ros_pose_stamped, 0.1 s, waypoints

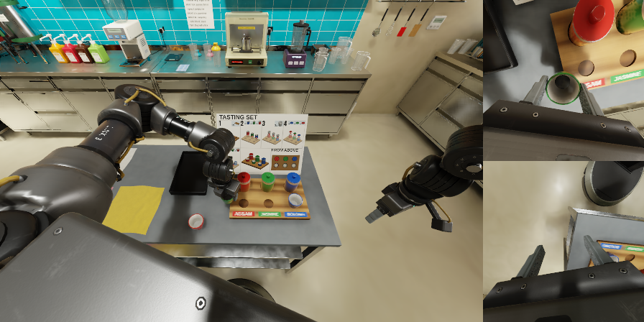R 485 -310 192, 0 0 -100, -63 77 0, 76. L 433 198 98, 14 -2 -99, -12 -99 0, 59. Base. Head 20 49. Camera 124 26 704, 62 23 -75, 34 -94 0
right_pose: {position: {x: 0.4851, y: -0.3105, z: 0.1924}, orientation: {x: -0.337, y: 0.942, z: 0.001, w: 0.001}}
right_gripper: {position: 0.0764}
left_pose: {position: {x: 0.4327, y: 0.1984, z: 0.0984}, orientation: {x: 0.996, y: -0.059, z: 0.069, w: 0.006}}
left_gripper: {position: 0.0591}
base: {forward: 0.0000, left: 0.0000, turn_left: 0.000}
head: {pan: 0.349, tilt: 0.851}

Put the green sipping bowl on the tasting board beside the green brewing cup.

right_pose: {position: {x: 0.4850, y: -0.3100, z: 0.1931}, orientation: {x: -0.340, y: 0.940, z: 0.001, w: -0.001}}
left_pose: {position: {x: 0.4636, y: 0.1122, z: 0.0956}, orientation: {x: 0.994, y: -0.084, z: 0.069, w: 0.010}}
left_gripper: {position: 0.0564}
head: {pan: 0.341, tilt: 0.852}
